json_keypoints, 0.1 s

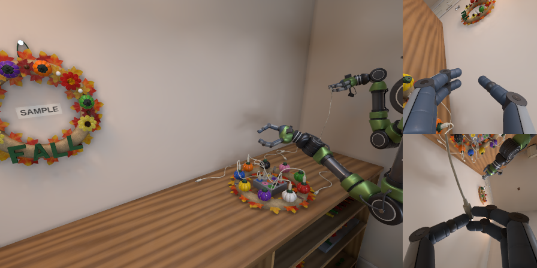R 542 -179 481, 33 91 -26, -92 37 12, 0, tips 0 -10 128, 12 11 131, -12 1 127. L 577 322 294, 60 80 -8, 51 -30 80, 30, tips 0 24 145, 12 -23 146, -12 -23 146. Base. Camera -89 1071 630, 81 -50 -31, -53 -85 -3
{"right": {"points": [501.6, -288.3, 511.6, 550.7, -183.2, 479.5, 532.4, -175.8, 482.0], "thumb": [0.0, -9.6, 128.5], "index": [11.5, 10.9, 131.1], "middle": [-11.5, 0.9, 126.7]}, "left": {"points": [504.9, 226.1, 303.9, 589.6, 314.1, 314.1, 564.0, 329.2, 273.9], "thumb": [0.0, 24.2, 145.3], "index": [11.5, -23.0, 146.4], "middle": [-11.5, -22.8, 146.5]}, "base": [0.0, 0.0, 0.000]}

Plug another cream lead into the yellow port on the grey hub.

{"right": {"points": [501.3, -288.4, 511.6, 550.6, -183.4, 479.4, 532.2, -175.9, 481.9], "thumb": [0.0, -1.9, 124.2], "index": [11.5, -0.5, 124.4], "middle": [-11.5, -0.2, 126.0]}, "left": {"points": [505.0, 225.9, 303.9, 589.8, 313.8, 314.3, 564.1, 329.0, 273.8], "thumb": [0.0, 24.0, 145.3], "index": [11.5, -23.6, 146.1], "middle": [-11.5, -22.6, 146.9]}, "base": [0.2, -0.1, 0.000]}
